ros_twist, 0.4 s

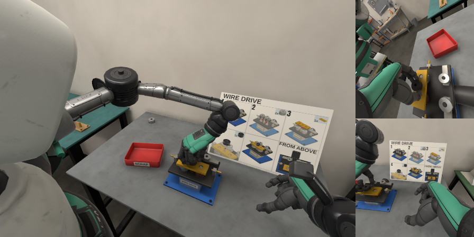R 454 -159 180, -8 56 -83, 99 14 0, 43, tips 15 7 125, 15 87 126, 6 44 75, -10 41 66, -21 39 60. L 447 84 135, -1 -3 -100, 81 -58 1, 28, tips 15 -25 124, 24 -67 125, 6 -67 125, -10 -40 66, -21 -39 59. Base. Camera 119 -194 569, 58 62 -52, 73 -69 -2

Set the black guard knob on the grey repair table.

right_twist: {linear: {x: 0.000, y: 0.000, z: 0.000}, angular: {x: 0.00, y: 0.00, z: 0.00}}
right_gripper: {position: 0.043}
right_thumb: {thumb_x: 0.000, thumb_y: 0.000, thumb_z: 0.000}
right_index: {index_x: 0.000, index_y: 0.000, index_z: 0.000}
right_middle: {middle_x: 0.000, middle_y: 0.000, middle_z: 0.000}
right_ring: {ring_x: 0.000, ring_y: 0.000, ring_z: 0.000}
right_little: {little_x: 0.000, little_y: 0.000, little_z: 0.000}
left_twist: {linear: {x: 0.000, y: 0.000, z: 0.001}, angular: {x: 0.01, y: 0.01, z: 1.02}}
left_gripper: {position: 0.010}
left_thumb: {thumb_x: 0.004, thumb_y: -0.040, thumb_z: -0.010}
left_index: {index_x: -0.002, index_y: 0.013, index_z: -0.004}
left_middle: {middle_x: 0.000, middle_y: 0.015, middle_z: -0.006}
left_ring: {ring_x: 0.000, ring_y: 0.000, ring_z: -0.005}
left_little: {little_x: 0.001, little_y: -0.001, little_z: -0.005}
cmd_vel: {linear: {x: 0.000, y: 0.000}, angular: {z: 0.000}}
